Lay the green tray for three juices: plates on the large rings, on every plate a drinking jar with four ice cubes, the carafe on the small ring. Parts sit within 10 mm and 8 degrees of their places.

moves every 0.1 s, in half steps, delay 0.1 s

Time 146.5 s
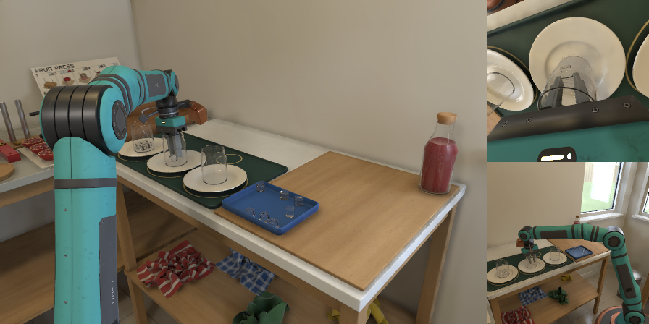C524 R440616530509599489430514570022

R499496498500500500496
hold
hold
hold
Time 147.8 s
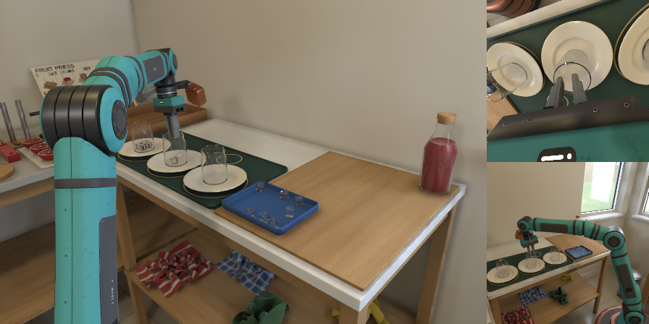C524 R441598529508599489429513569016

R608480405500488506500
R614492399500486506505
R614496399500486506500
R614498399500486506500
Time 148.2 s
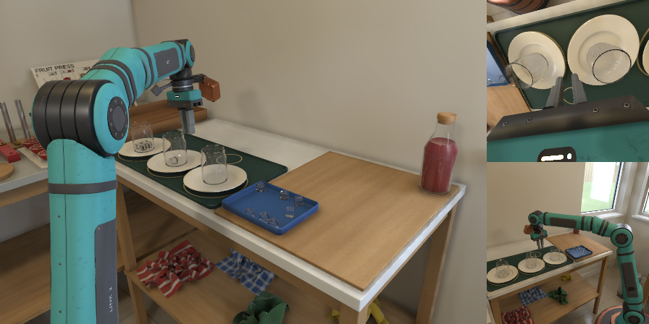C524 R456593516505599489424511564017

R614498399500486506500
R614498399500486506500
R614498399500486506500
R614500399498486507505
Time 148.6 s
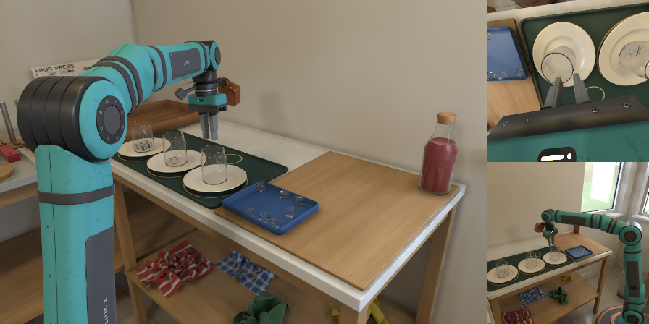C524 R474593501502599490419508558021

R616502399497486505500
R614508399499486504505
R614512399499486504500
R612518400500486506500
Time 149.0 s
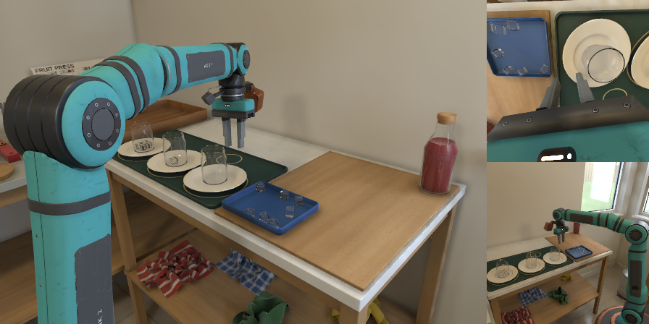C524 R492594485499599489415505552031

R613528402500486506500
R608538405500486506500
R596550416499486504500
R578560430499488504500
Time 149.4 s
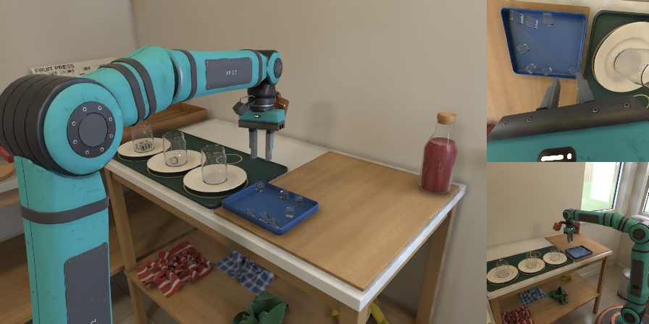C524 R510598470496599489411502545031

R554558453
R530550471
R515534487
R504520494
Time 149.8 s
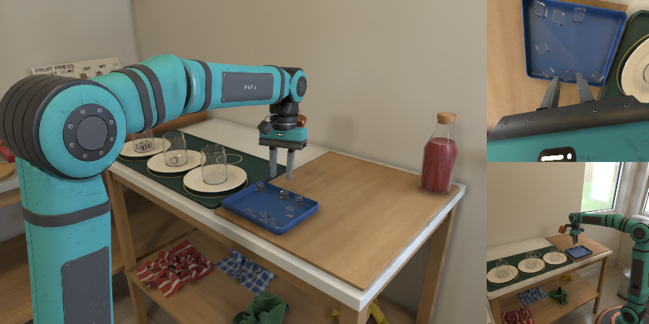C524 R520607461494599489409499540031

hold
R499502498
hold
hold
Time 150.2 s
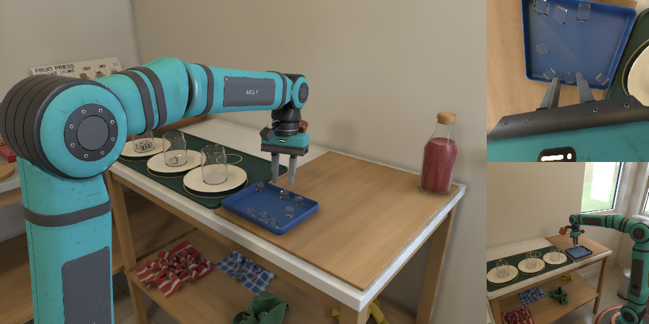C524 R521610460495599489408500540031

hold
hold
R497498499
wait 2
R498520501
R500538500500502500500
R500548500
R500542500
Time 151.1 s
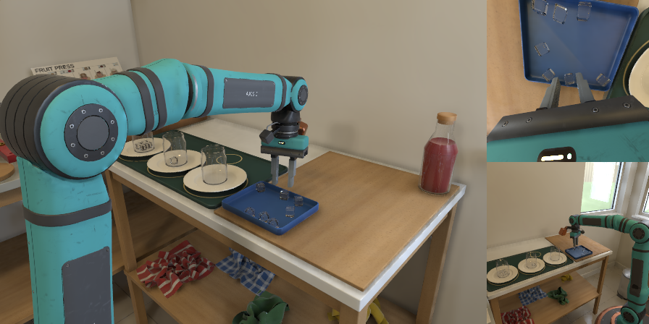C524 R521613460495599489409500540031

R499528498
R497518499
hold
hold
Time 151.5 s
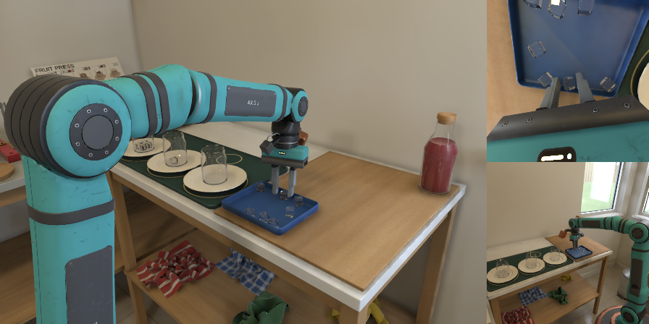C524 R521619461495599488409500541031

hold
R499498498500500500487
hold
hold
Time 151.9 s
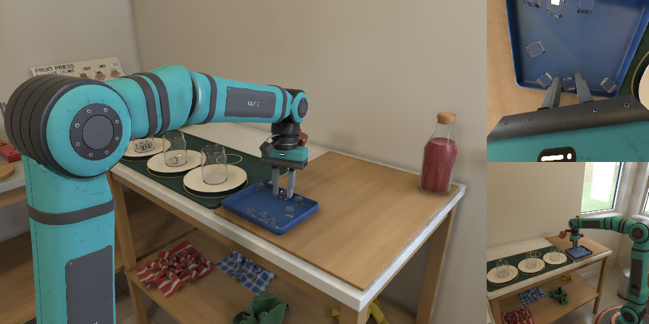C524 R521619461495599489409500541021

hold
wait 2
R496470501500498500500
R488442508500496500500
R463422529503484501500
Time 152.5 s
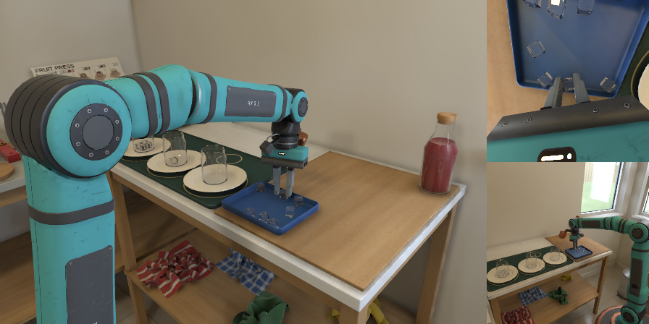C524 R521618461495599488409500541021

R438418550503474503500
R416424570504464505500
R406428579504460507500
R401430583504458507500
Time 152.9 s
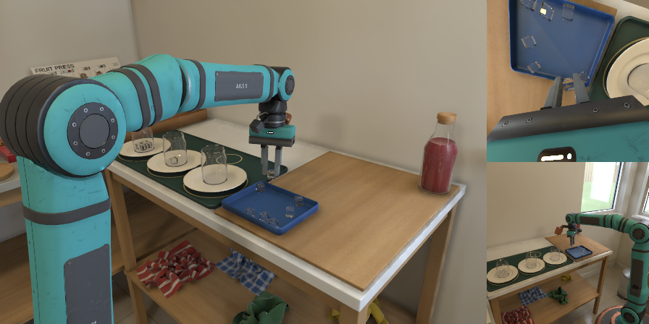C524 R512605469495599489404498528021

R401432583505456509500
R399434584505456509500
R397438584505456509500
R396446587504456507500
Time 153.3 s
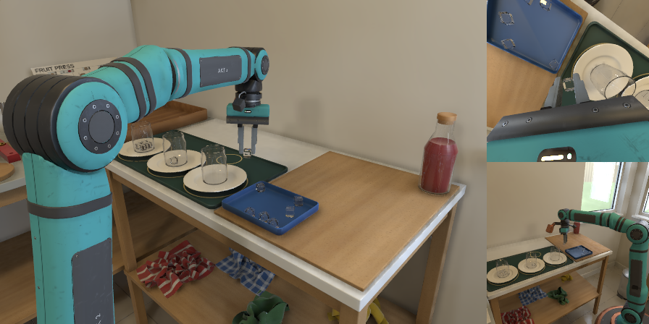C524 R497595482494599490400494504021

R394454588504456507500
R393462590504456507500
R391470591505454509500
R389480591507454508500
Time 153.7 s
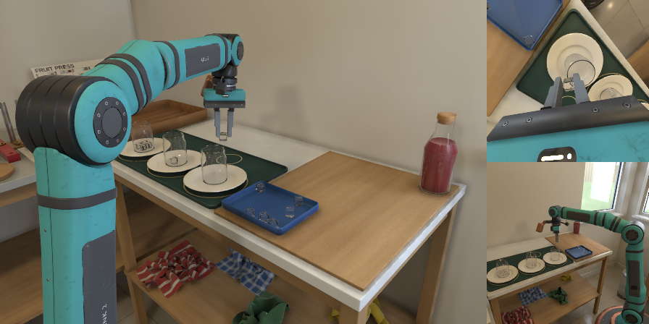C524 R480588496493599490402491480021

R389488591507456508500
R389496591507456508500
R389502591505456509500
R389508591504456507500
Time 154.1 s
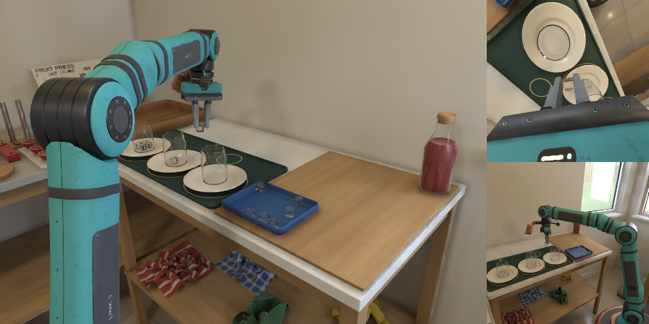C524 R463586511491599491411488456021

R393510590504458507500
R402514581504462507500
R418518569504468507500
R440518549504476505500
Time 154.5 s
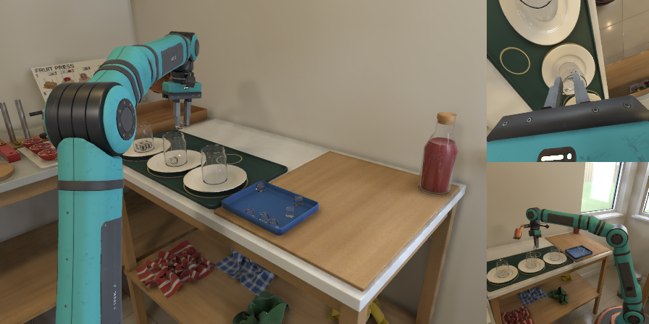C524 R446589526490599491424487437021

R459518530503484503500
R479514513
R491510505
hold
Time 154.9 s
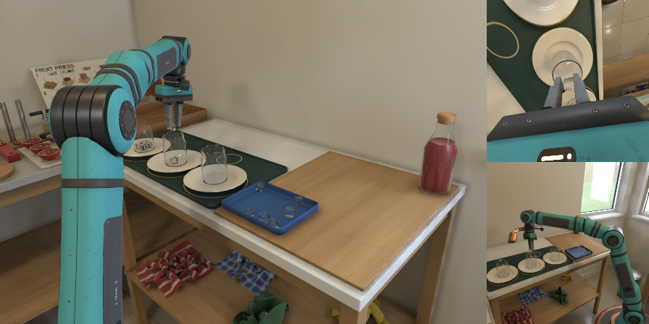C524 R440592531489599492430486430021

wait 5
R501496496
hold
hold
R501516496
R498536494
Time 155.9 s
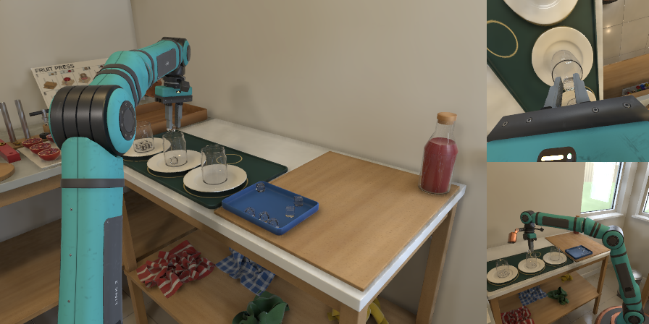C524 R440592531489599492430486430021

R494556494
R490564495
R488566496
R492568496
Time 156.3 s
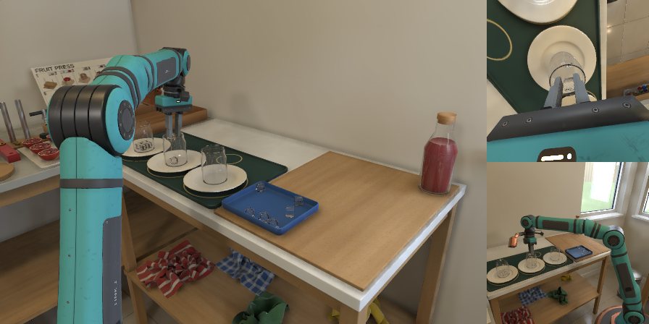C524 R439601531489599492430486430021

R494566494
R496564493
R496552493497498499500
R497540492496498495500
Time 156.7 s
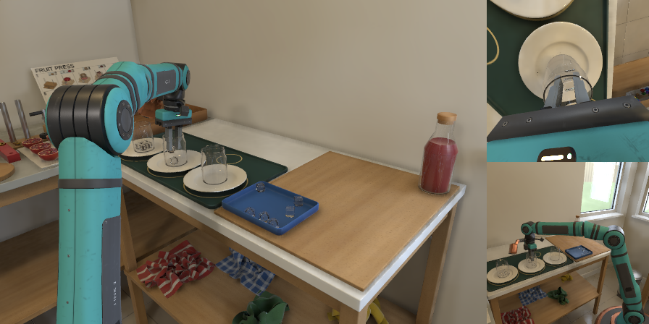C524 R438612530489599491430486430021

R501524491494498494500
R502512493494500494500
R501502496499500498500
R498498501506502504500
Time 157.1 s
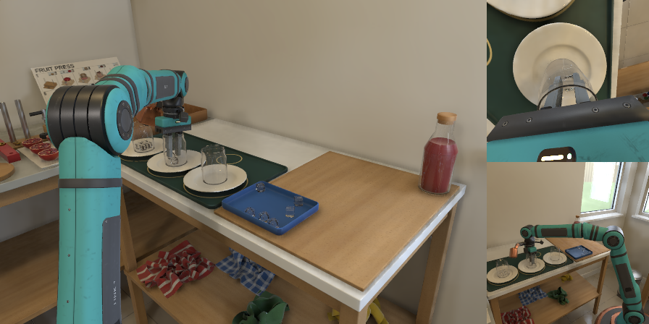C524 R438616530492599488430486430021

R496496501
R498494501506502506500
hold
hold
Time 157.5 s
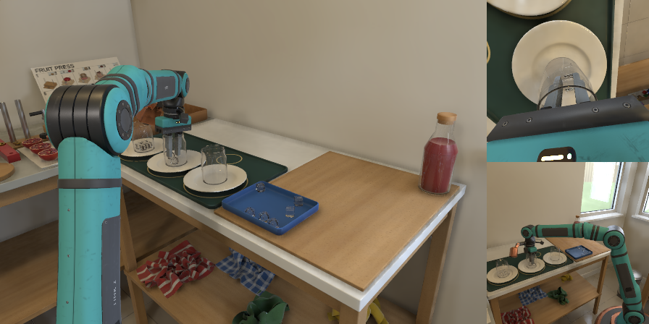C524 R437616530489599491430486430021

hold
R501498497500500500510
hold
hold
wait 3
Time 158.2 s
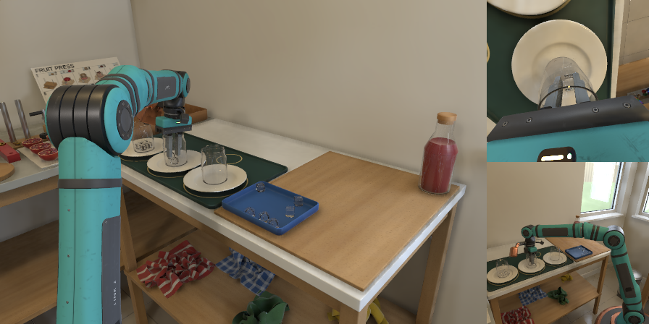C524 R437616530489599491430486430021

R499496496500500500496
hold
hold
hold
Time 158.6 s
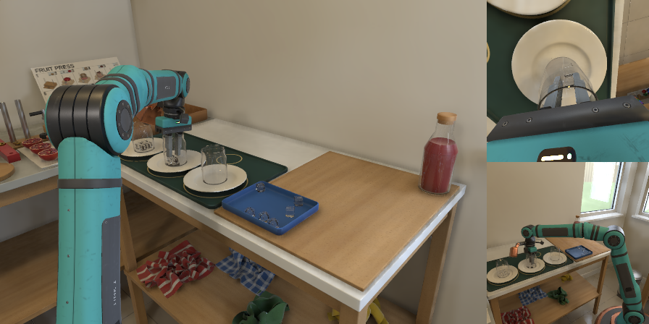C524 R437616530489599492430486430022

R504472501
R508446504500498500494
R510414505
R511398501500500500500
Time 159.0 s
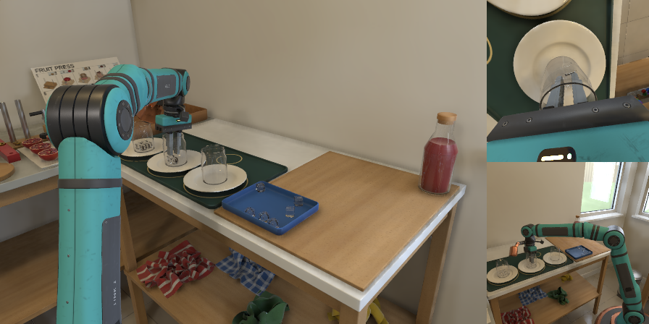C524 R437614530489599491430486430016

R524394484500506500500
R541400459499514498500
R567428427499522496500
R584458405498528494500
